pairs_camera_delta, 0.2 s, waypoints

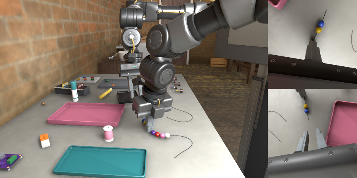R 9 22 701, 10 99 5, -97 11 -20, 22. L 50 126 602, -5 84 54, 93 -16 33, 0. Base. Camera 331, -2 -95 -33

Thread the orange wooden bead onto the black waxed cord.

R: position x=-40 y=-35 z=+103 rotation rx=-0.2 ry=+9.2 rz=+3.6 | L: position x=-2 y=+0 z=+2 rotation rx=-4.9 ry=+0.6 rz=-1.4 grip=+1
